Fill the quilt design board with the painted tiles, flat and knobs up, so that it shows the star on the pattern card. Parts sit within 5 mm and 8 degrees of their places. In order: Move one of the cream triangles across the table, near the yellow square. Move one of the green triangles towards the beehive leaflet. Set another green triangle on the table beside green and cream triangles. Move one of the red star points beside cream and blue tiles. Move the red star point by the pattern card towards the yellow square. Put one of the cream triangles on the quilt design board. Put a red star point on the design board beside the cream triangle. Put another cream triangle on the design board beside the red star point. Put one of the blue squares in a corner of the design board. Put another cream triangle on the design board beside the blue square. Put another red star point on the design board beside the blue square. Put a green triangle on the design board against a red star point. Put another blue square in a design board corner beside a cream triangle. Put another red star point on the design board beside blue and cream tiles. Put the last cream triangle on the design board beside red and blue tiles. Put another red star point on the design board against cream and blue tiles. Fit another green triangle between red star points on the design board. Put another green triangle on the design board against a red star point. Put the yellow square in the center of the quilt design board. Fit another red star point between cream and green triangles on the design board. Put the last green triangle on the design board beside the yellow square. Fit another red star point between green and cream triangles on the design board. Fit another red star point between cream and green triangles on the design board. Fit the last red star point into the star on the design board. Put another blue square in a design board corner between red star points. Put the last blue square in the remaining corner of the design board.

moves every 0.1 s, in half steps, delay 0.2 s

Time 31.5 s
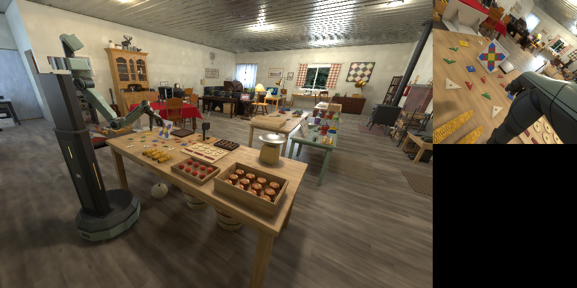C522 R357615633500600500527500596115t519487648i527625649m505626650r484626645e281602610

hold
Rm500498500
Ri497500500m500477498r500488501
Ri495500500m501448482r500451492
Ri493500499m502436455r502430465
Rm502454450r503440438
Rm502480464r504472445
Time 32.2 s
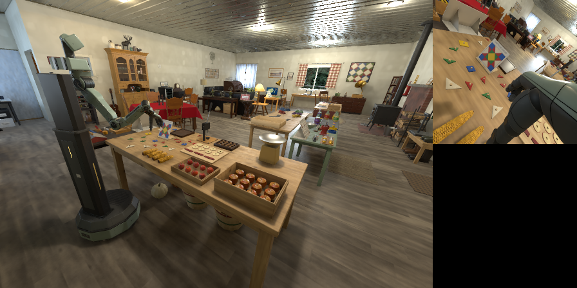C522 R357615633500600500527500596092t519487648i522623649m506572630r483576636e281602610

Rm501495486
Rm500498492r500500491
Ri500501500m500500494
R486508508500498500500t500503501i500497500m500500496
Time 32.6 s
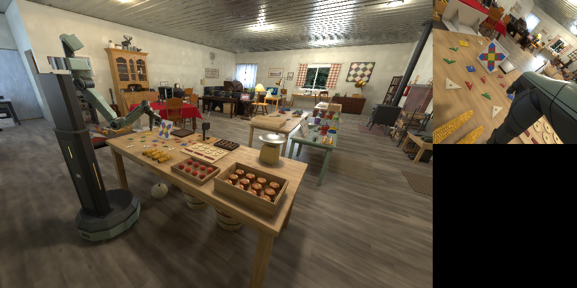C522 R357615633500600500527500596081t520487647i520621650m508552594r487548581e281602610

R465520520500494500500t500507501i500494500
R444534531500490500500t500510501i500491500
R426544541500486500500t500511500i500490500
R415550546500484500500t500510500i500490500
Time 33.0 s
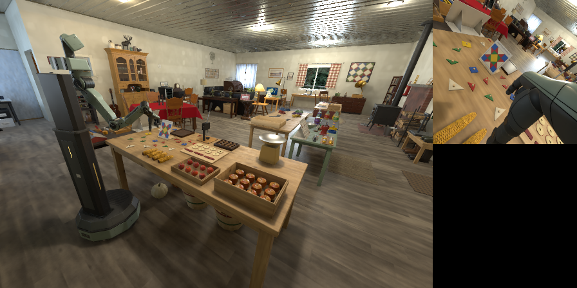C522 R351619637500600500523500597070t520494649i520614650m508553590r487548580e275606612

R415550544500482500500t500510500i500489500
R414550542501480502500t500511500i500489500
R413552540501478502500t500511500i500489500
R411550537501476502500t500511500i500490500
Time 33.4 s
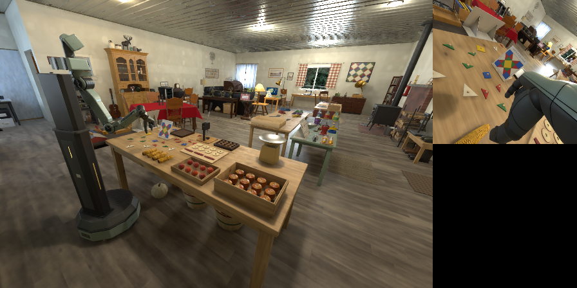C522 R332630647501600500509500600050t520507649i520600650m508553590r487548580e259614616

R408548534501474502500t500510500i500490500
R406548530501470502500t500510500i500489500
R406548526501468502500t500510500i500489500
R406548526501468502500t500510500i501489500
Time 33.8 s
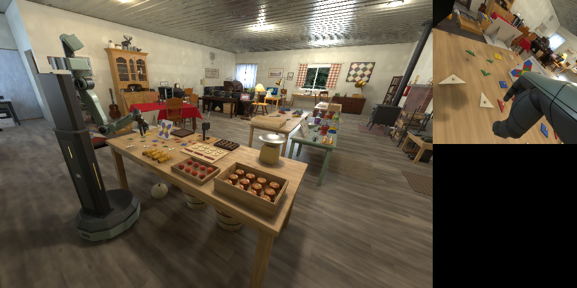C522 R312641654501600500489501599031t520520649i520587650m508552590r487548580e242618617

R405548528501468502500t500510500i500495500
R406546530501470502500t500506500
R407544532501472502500t500506498i501491498m500500499r500501498
R408546534501474502500t499500500i500498500m501500500r500501500
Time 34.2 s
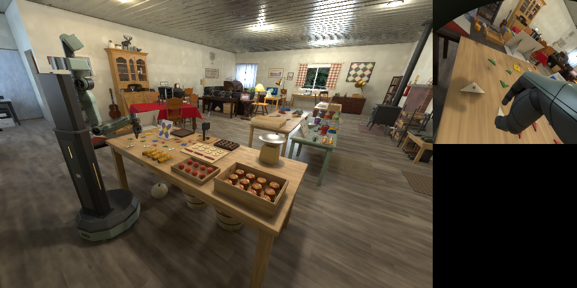C522 R291652661500600499466501594015t520531649i520579650m508552590r487548580e226620616

R408546534501476502500t500502500m500500501
R416546533503478501500t500505499i500496499m500500499r500499500
R425548529503480501500t502517496i503484495m500500496r500500496
R450550520503486501500t500501500i500502500m499500500r500499500
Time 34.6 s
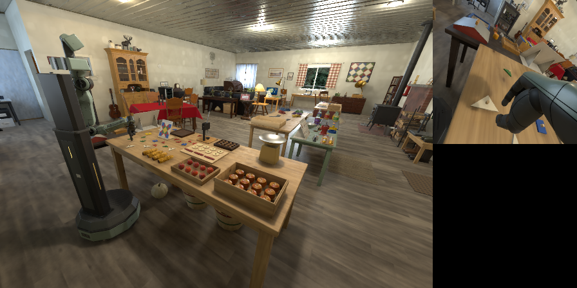C522 R271662668500600499448501586010t520535648i521575650m508552590r487549580e214619611

R478546510m500500502r500500501
R497532503
R500514500500500500500
R500502500
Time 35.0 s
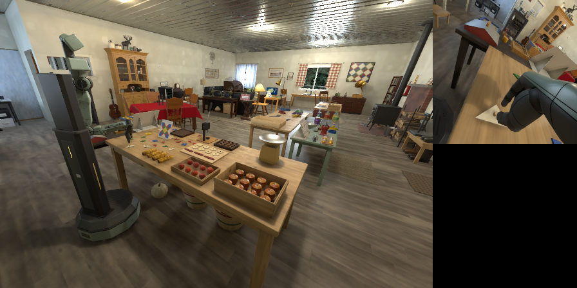C522 R264671671500600500443500582008t520537648i521576650m508552590r487548579e211619608

hold
hold
R503510501
R503528501
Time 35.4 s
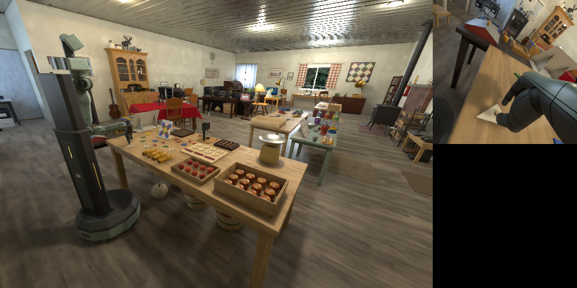C522 R264671671500600500443500582010t520536648i521576650m508553590r487548579e211619608

R501536502
R500532500
R500520500
hold
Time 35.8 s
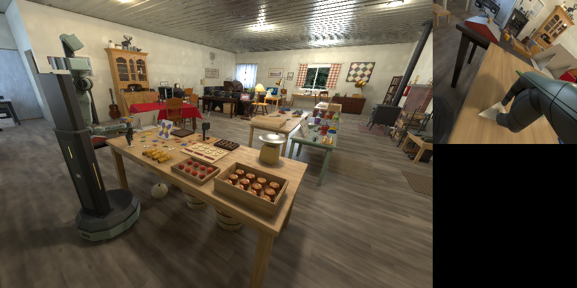C522 R265678671500600500443500582010t520536648i521576650m508553590r487548579e211619609

hold
Rt500499500i500501500
Rt500503500i500498500
Rt500504500i500497500
hold
Rt500503500i500496500
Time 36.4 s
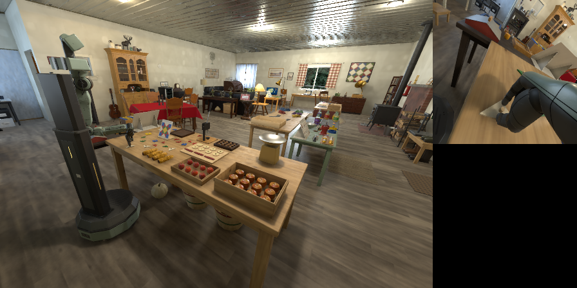C522 R265679671500600500443500582009t520537648i521576650m508553590r487548579e211619608

Rt500503500i500496500
hold
Rt500503500i501496500
Rt500503500i501496500
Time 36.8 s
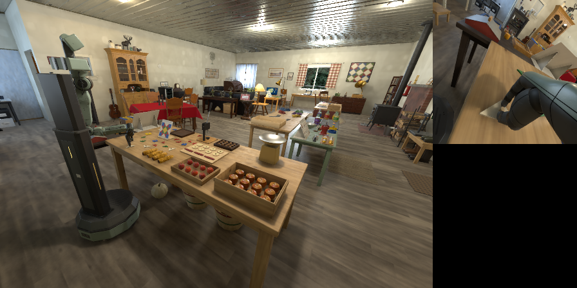C522 R265679671500600500443500582002t520541648i521571650m508553590r487548579e211619608

Rt500499500i500499500
Rt500503499i500496499m500500498r500500498
R500482500i500496498m500499496r500500496
R501456502t501506499i501495499
R496440521500510500500m500500496r500500496
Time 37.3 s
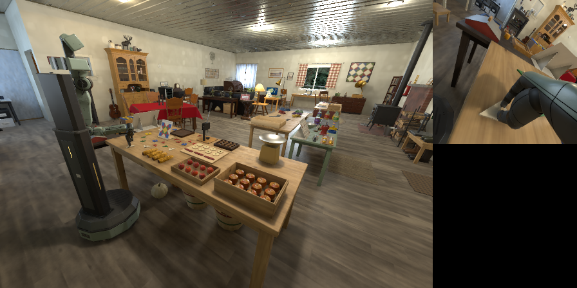C522 R265679671500600500443500582000t520541648i521569650m508553589r487548578e211619608

R489440551500522500500m500500496r500500497
R486456572501530502500t500505499m500500496r500501497
R484478583501536502500m500500497
R483492586502538499500
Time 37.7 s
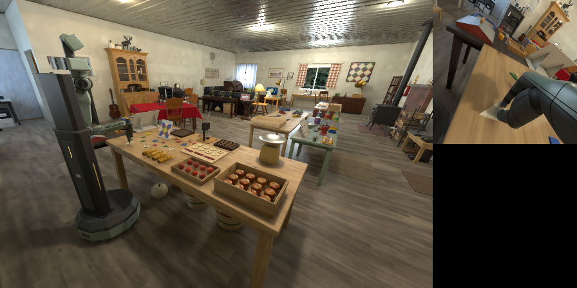C522 R263666678501600499452501588000t520542649i522569651m508552584r487548573e212619607

R483498586502538499500m500501498r500501499
R483500586503538501500
R483500586504538500500
R483500586504540498500
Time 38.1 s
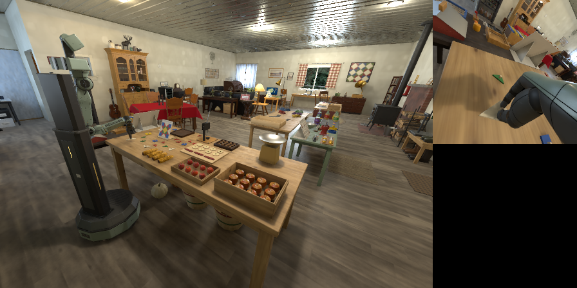C522 R260665697500600498479502598000t519542649i522569651m508553581r487550572e216619606

R484500588504540498500
R484500588502538499500
R483500586502538499500
R483500586504538498500
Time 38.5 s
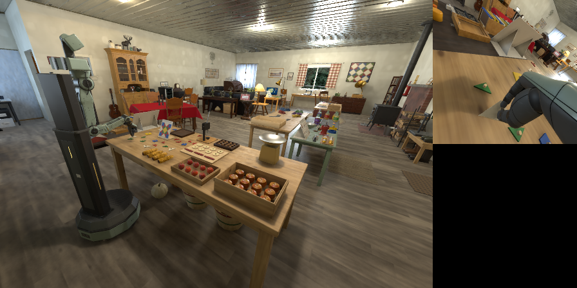C522 R256665716500600499508501600000t519542649i522569651m508553580r487550572e222620611

R484502588502538499500
R484500588502538499500
R483500586502538499500
R483504586502538499500
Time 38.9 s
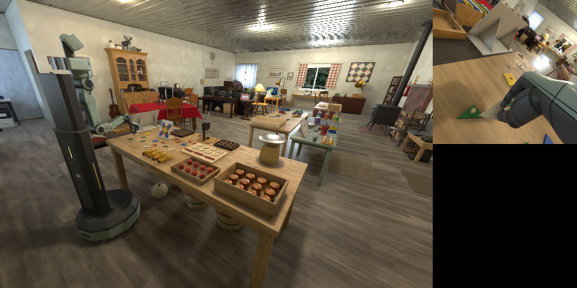C522 R253665735500600499537501593000t519542649i522569651m508553580r487550572e226619625

R483506586502536499500
R484518579502534499500t502505498
R487534569502530499500
R490546548500520500500
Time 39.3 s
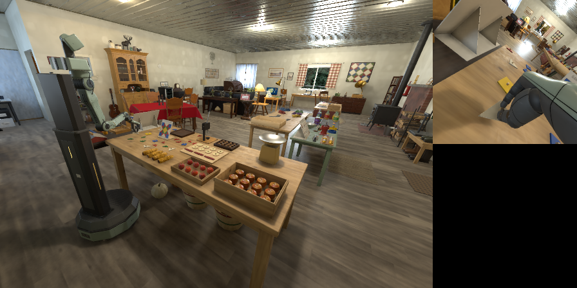C522 R249666754500600500561500579000t519542649i522569651m508553580r487550572e226616644

R495546519500510500500t499503500i500496499
R500534500t499501500i500498499
R501514497t499496502i500501501m500499509r500498508
Rt499499501i500499501
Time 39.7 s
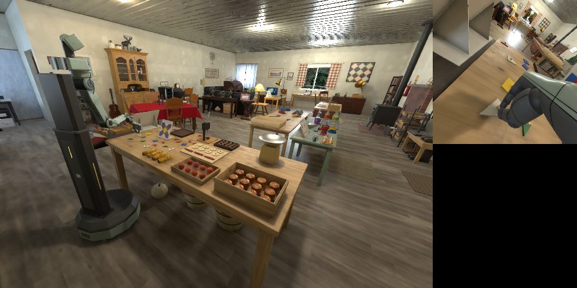C522 R248675762500600499571501570000t521547647i522565649m508553580r487550572e226613652

Rt499502501i500498501
Rt499505500i500497500
R500498500t500501500i500501500
R499478498t500496500i499509501
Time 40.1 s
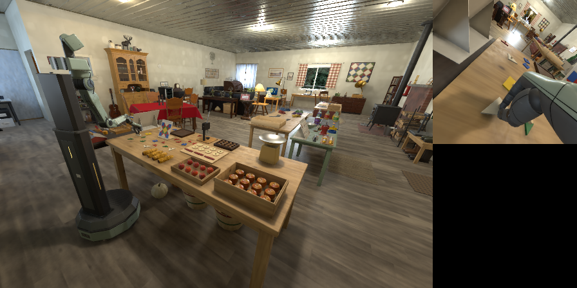C522 R248676762500600500571500571000t519546649i522564651m508552589r487548579e226613652

R499452492500502500500t501492500i499510500
R490448463500506500500t500490500i498511499
R480460426500512500500i499506499
R474478400500514500500
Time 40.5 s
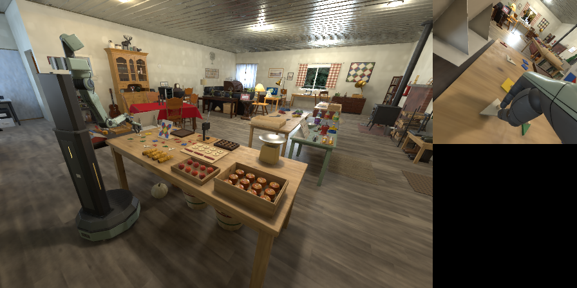C522 R247669761500600500572500570001t520542649i521572651m508552589r487548579e225614648

R471492395498516501500t500498500
R474508400497516499500
R477520414497514499500
R486532443496508502500
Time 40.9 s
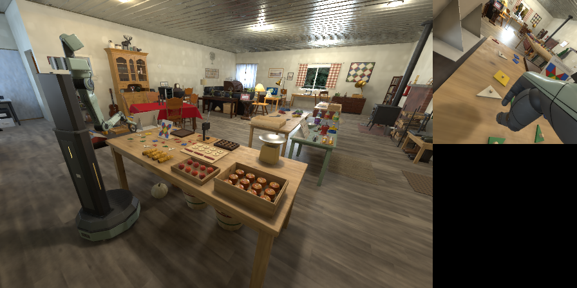C522 R242665740500600501579499561009t519536649i521576650m508552589r487548579e223619630

R494540476
R498530495498502501500
hold
hold
